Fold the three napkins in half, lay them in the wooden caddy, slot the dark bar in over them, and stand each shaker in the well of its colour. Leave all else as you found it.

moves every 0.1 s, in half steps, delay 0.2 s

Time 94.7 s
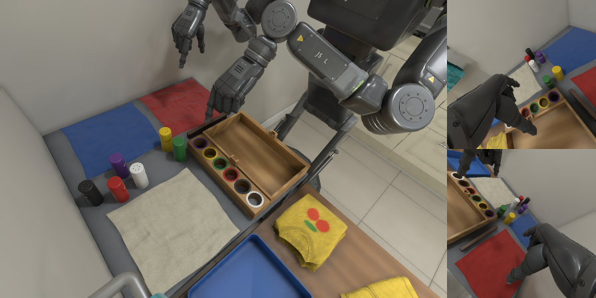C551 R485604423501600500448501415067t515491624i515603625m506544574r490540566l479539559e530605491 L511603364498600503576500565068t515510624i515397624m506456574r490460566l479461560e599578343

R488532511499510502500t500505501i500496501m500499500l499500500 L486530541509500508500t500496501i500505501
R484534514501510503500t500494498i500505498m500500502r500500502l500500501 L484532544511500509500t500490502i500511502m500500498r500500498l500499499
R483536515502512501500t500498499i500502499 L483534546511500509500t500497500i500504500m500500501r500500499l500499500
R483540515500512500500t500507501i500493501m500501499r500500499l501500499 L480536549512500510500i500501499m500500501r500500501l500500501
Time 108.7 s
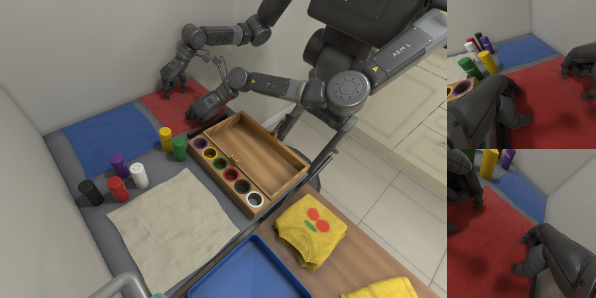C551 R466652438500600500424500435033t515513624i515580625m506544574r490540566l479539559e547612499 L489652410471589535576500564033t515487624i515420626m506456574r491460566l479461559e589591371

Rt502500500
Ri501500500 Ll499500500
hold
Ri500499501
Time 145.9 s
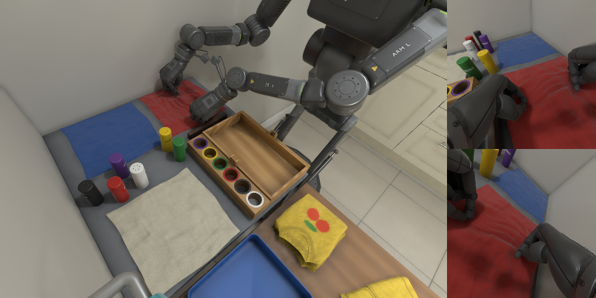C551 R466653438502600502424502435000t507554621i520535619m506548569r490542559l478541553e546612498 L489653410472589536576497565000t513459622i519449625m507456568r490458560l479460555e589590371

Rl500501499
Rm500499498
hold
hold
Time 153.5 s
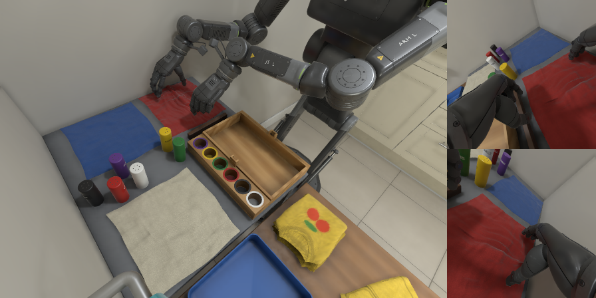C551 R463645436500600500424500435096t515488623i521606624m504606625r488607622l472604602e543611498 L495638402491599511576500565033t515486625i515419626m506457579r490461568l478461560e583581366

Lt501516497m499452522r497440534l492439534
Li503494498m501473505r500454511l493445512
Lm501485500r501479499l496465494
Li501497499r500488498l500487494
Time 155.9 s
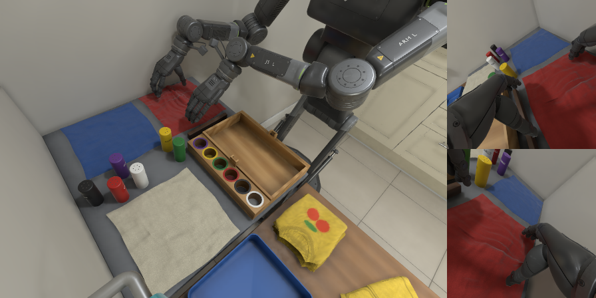C551 R463645436500600500424500435096t515488623i521606624m504606625r488607622l472604602e543611498 L495638402491599511576500565096t515513623i521394624m504394625r488393622l472396602e583581366

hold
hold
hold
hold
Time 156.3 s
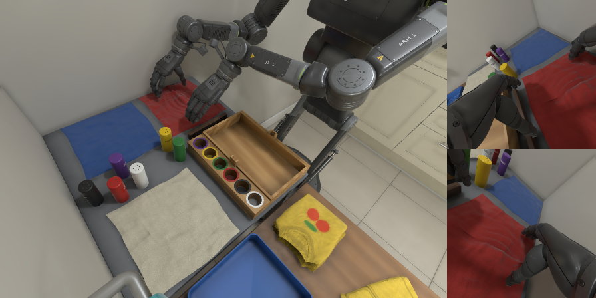C551 R463645436500600500424500435096t515488623i521606624m504606625r488607622l472604602e543611498 L495638402491599511576500565096t515513623i521394624m504394625r488393622l472396602e583581366

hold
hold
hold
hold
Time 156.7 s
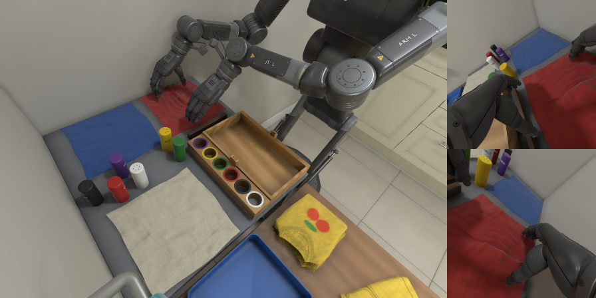C551 R463645436500600500424500435096t515488623i521606624m504606625r488607622l472604602e543611498 L495638402491599511576500565096t515513623i521394624m504394625r488393622l472396602e583581366

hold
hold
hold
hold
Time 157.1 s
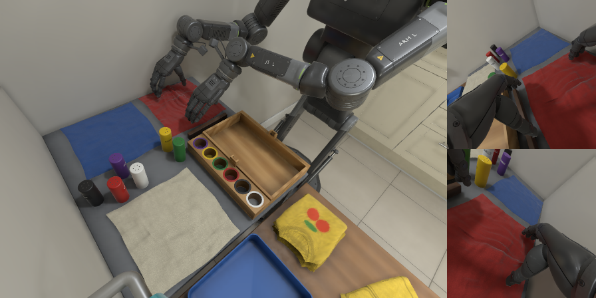C551 R463645436500600500424500435096t515488623i521606624m504606625r488607622l472604602e543611498 L495638402491599511576500565096t515513623i521394624m504394625r488393622l472396602e583581366

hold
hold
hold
R503500499t500502501i500498501m500499501r500499500l500499500
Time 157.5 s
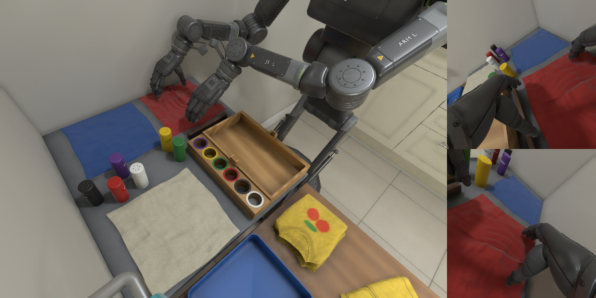C551 R463645436500600500424500435096t515488623i521606624m504606625r488607622l472604602e543611498 L495638402491599511576500565096t515513623i521394624m504394625r488393622l472396602e583581366

R504504500t500504501i500496501m500496500r500497500l500498501
R503508502r500496500l500498501
R503510502502500501500t500502501i500495501m500498500r500498500l501500500
R503510502t500505501i500496500m500495500r500495500l501499501
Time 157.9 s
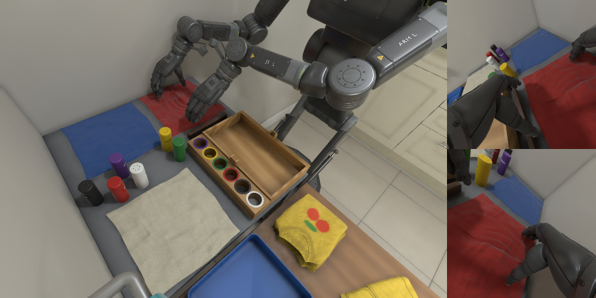C551 R464646436500600500424500435096t515490624i521603625m504603625r488604622l472602603e543611498 L495638402491599511576500565096t515513623i521394624m504394625r488393622l472396602e583581366

R506512502t500508502i500496501m500498500r500493500l500495503
R506512502t500501500i500499500m500498500r500499500l500501500
R504510500t500501500i500496500m500495500r500496500l500498501
R504508500r500496500l500496502
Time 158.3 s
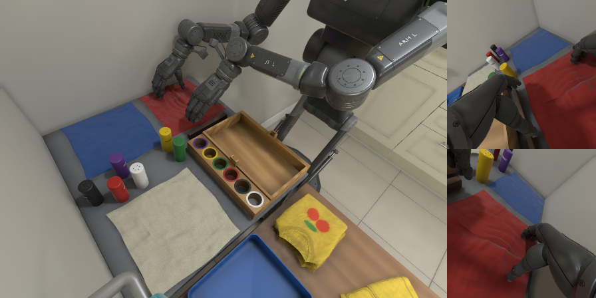C551 R464649437500600500424500435087t515496625i521598626m504600625r488598622l472599605e544611498 L495638402491599511576500565096t515513623i521394624m504394625r488393622l472396602e583581366

R504506500i500497500m500495500
R504506500t500501499l500497501
R502506501t500503499
R502506501t500503500
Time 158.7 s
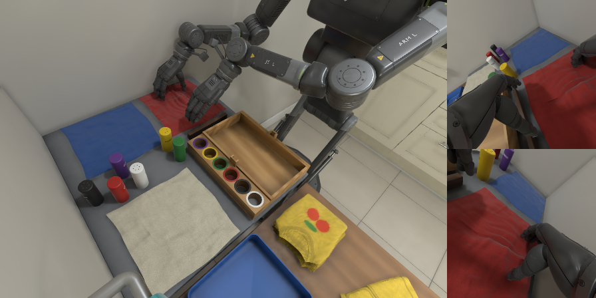C551 R464651437500600500424500435082t515496625i521594626m504594625r488594622l472596607e545612498 L495638402491599511576500565096t515513623i521394624m504394625r488393622l472396602e583581366

R503504499t500504501i500497500m500498500
R503504499t500510501i500494500m500497500
Rt500501500i500501500m500499500r500497500l500498501
Rt500505500i501500500m500498500r500494500l500496502
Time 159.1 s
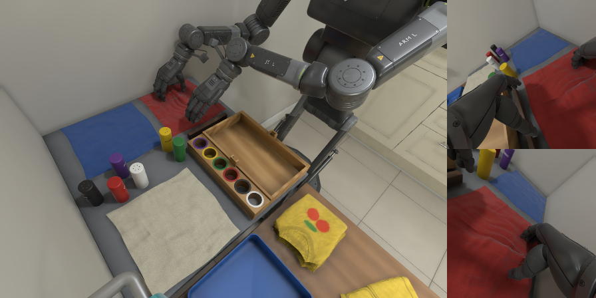C551 R464652437500600500424500435076t515501625i521592626m504593625r488594622l472595607e545612498 L495638402491599511576500565096t515513623i521394624m504394625r488393622l472396602e583581366

Rt500507500i500499500m500497500l500495502 L501498498
Rt500506500
Rt500504500i500499500r500498500
Rr500498500l500499500
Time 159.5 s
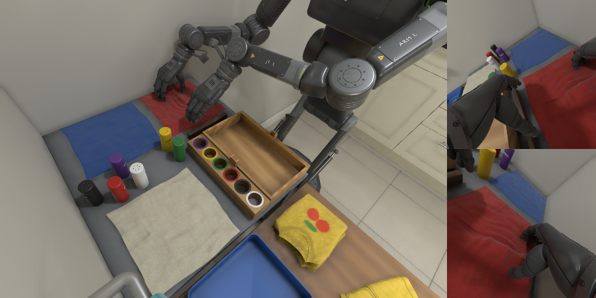C551 R464653437499600500424500435073t515503625i521590626m504593625r488589622l472590609e545612498 L495638402491599511576500565096t515513623i521394624m504394625r488393622l472396602e583581366

Rt500501500r500498500l500499500
hold
Rt501500500i500501500
hold
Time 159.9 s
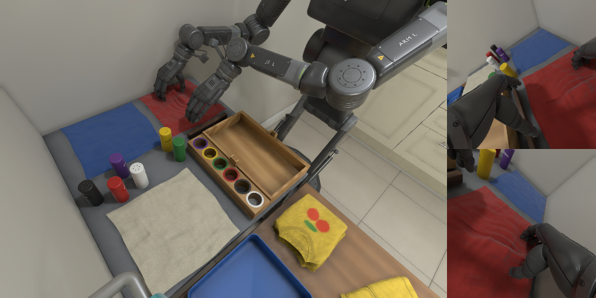C551 R464653437499600500424500435072t515504625i521590626m504592625r488587622l472588609e545612498 L495638402491599511576500565096t515513623i521394624m504394625r488393622l472396602e583581366

hold
hold
hold
Rt500499500
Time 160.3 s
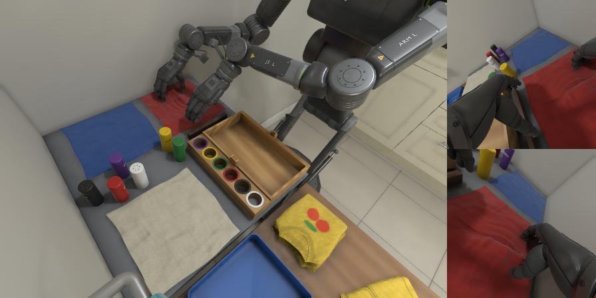C551 R464653437499600500424500435073t515503625i521591626m504592625r488586622l472588609e545612498 L495638402491599511576500565096t515513623i521394624m504394625r488393622l472396602e583581366

hold
hold
hold
hold
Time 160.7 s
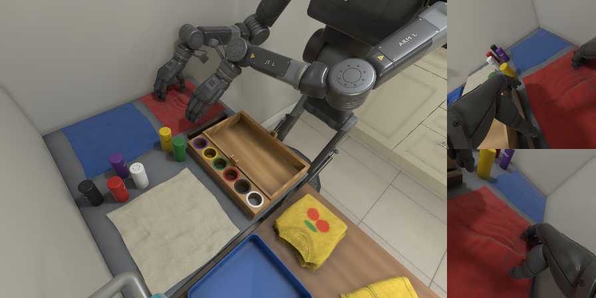C551 R464653437499600500424500435073t515503625i521591626m504592625r488586622l472588609e545612498 L495638402491599511576500565096t515513623i521394624m504394625r488393622l472396602e583581366

hold
hold
hold
hold
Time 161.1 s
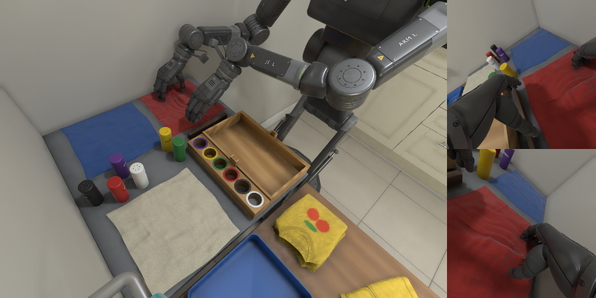C551 R464653437499600500424500435073t515503625i521591626m504592625r488586622l472588609e545612498 L495638402491599511576500565096t515513623i521394624m504394625r488393622l472396602e583581366

hold
hold
hold
R504504500502500497500
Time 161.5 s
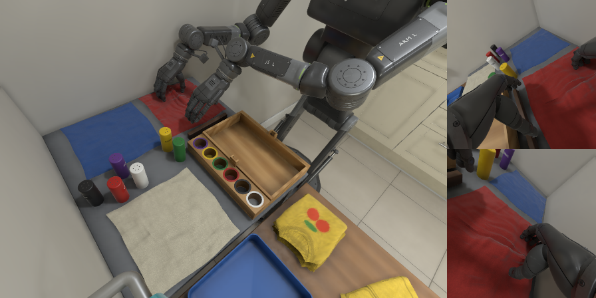C551 R464653437499600500424500435073t515503625i521591626m504592625r488586622l472588609e545612498 L495638402491599511576500565096t515513623i521394624m504394625r488393622l472396602e583581366

R503506499t500501500
Rt500507500i500497500m500497500
Rt501512500i500495500m500495500
Rt501513500i500493500m500494500r500499500l500499500
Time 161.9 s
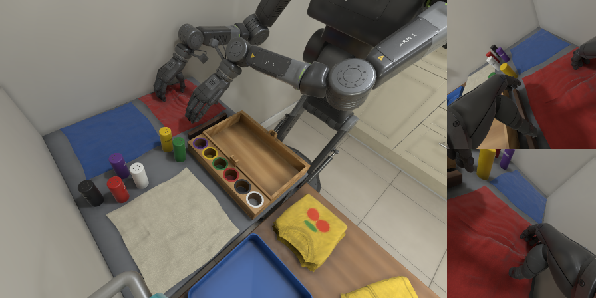C551 R464653437500600500424500435072t515503625i521590626m504591625r488586622l472588609e545612498 L495637402491599511576500565096t515513623i521394624m504394625r488393622l472396602e583581366

Rt501512499i500492500m500493500r500497500l500497500
Rt501512499i500492500m500493500r500496500l500496500
Ri500492500m500494500r500495500l500495500
Rt500504500i500492500m500494500r500494500l500495500
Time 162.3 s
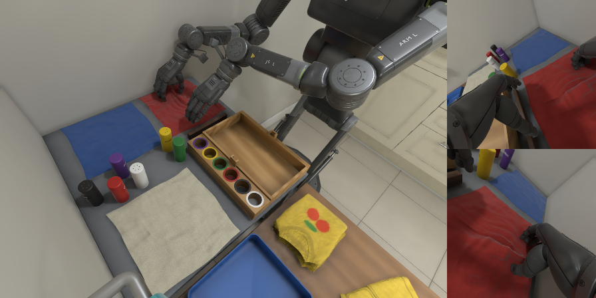C551 R464653437500600501424500435058t515513624i521588625m504586625r488584622l472586609e544612498 L495638402491599511576500565096t515513623i521394624m504394625r488393622l472396602e583581366

Rt500501500l500496500
Rt500499500i500494500m500497500r500498500l500499500
Rt499496500i500497500r500502500l500503500
Rt499495500i500495500
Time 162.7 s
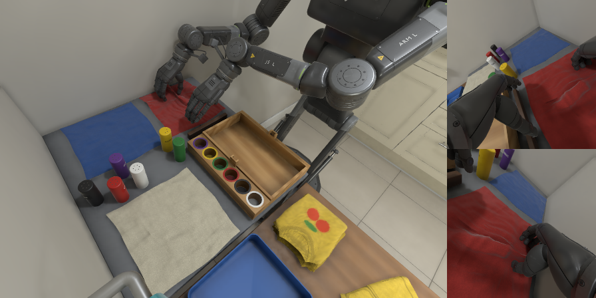C551 R464653437500600500424500435050t516518624i521585625m504581625r488578622l472580609e544612498 L495638402491599511576500565096t515513623i521394624m504394625r488393622l472396602e583581366

Rt499498501i500497500m500498501r499500500l500499500
Ri500495500m500497500
Ri500495500
Ri500495500m500497500r500499500
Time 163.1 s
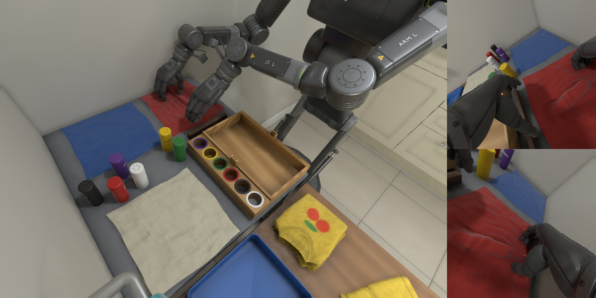C551 R464652437500600500424500435052t515515624i521584625m504581625r487580622l472581609e544612498 L495638402491599511576500565096t515513623i521394624m504394625r488393622l472396602e583581366

Rt501509499i500495500r500497500l500498500
Rt501519496i500490499m500496499
Rt502528493i500485498m500494499l500498500
Rt502526492i500482497m500491498r500497500l501497500
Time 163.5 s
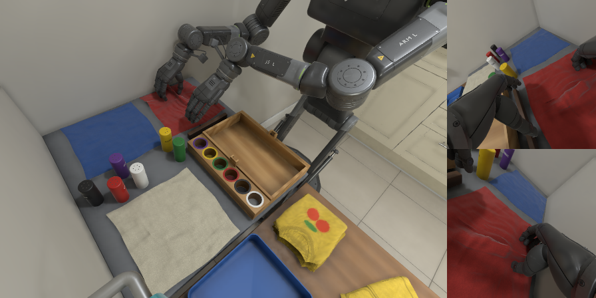C551 R464652437500600500424500435046t515519624i521582625m504579625r487577622l472579609e544612498 L495638402491599511576500565096t515513623i521394624m504394625r488393622l472396602e583581366

Rt501511497i500485498m500493499r500495500l501495500
Rt500499501i500491499m500495500r500493500l500493500
Rt499492504i500497500r500493500l500493500
Rt499491504i500498501m500499501r500495500l500495500
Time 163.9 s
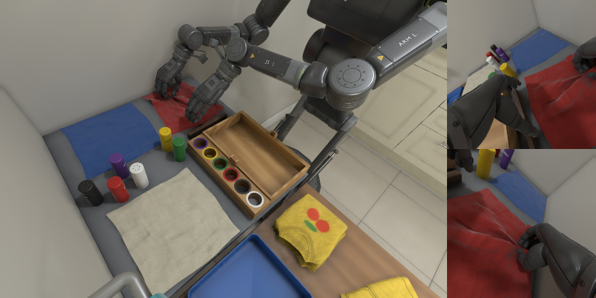C551 R464653437500600500424500435008t517546618i521569624m504570623r487573622l473575609e544612498 L495638402491599511576500565096t515513623i521394624m504394625r488393622l472396602e583581366

Rt499492503i500499501r500497500l500497500
Rt499493502i500500501m500500501r500498500l500498500
Rr500498500l500498500
Rt500496501
